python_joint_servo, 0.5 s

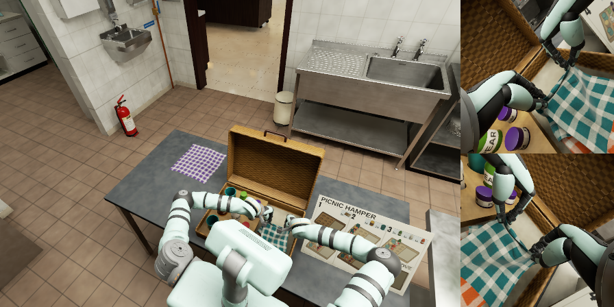R joints 90 46 -95 107 62 -57 102, 500 -27 877, -8 15 -99, 95 30 -3, 0, tips 8 37 102, 18 41 105, 4 52 103. L joints 66 48 -66 110 65 -74 88, 499 62 877, -7 -15 -99, -96 29 3, 0, tips 13 -32 106, 19 -43 106, 3 -44 105. Torso joints 239. Base. Camera -109 -104 1944, 62 36 -70, 47 -88 -5
right.servo_j([1.577, 0.800, -1.655, 1.871, 1.090, -0.993, 1.785])
right.gripper.move(0.000)
right.move_thumb(0.008, 0.037, 0.102)
right.move_index(0.018, 0.041, 0.105)
right.move_middle(0.004, 0.052, 0.103)
left.servo_j([1.153, 0.844, -1.160, 1.926, 1.127, -1.293, 1.540])
left.gripper.move(0.000)
left.move_thumb(0.013, -0.032, 0.106)
left.move_index(0.019, -0.043, 0.106)
left.move_middle(0.003, -0.044, 0.105)
torso.move(0.239)
base.move(0.000, 0.000, 0.000)

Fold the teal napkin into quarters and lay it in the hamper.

right.servo_j([1.569, 0.791, -1.655, 1.853, 1.083, -0.990, 1.786])
right.move_thumb(0.015, 0.051, 0.095)
right.move_index(0.016, 0.026, 0.097)
left.servo_j([1.155, 0.838, -1.162, 1.898, 1.142, -1.272, 1.504])
left.move_thumb(0.015, -0.057, 0.095)
left.move_index(0.016, -0.027, 0.098)
left.move_middle(0.004, -0.038, 0.102)
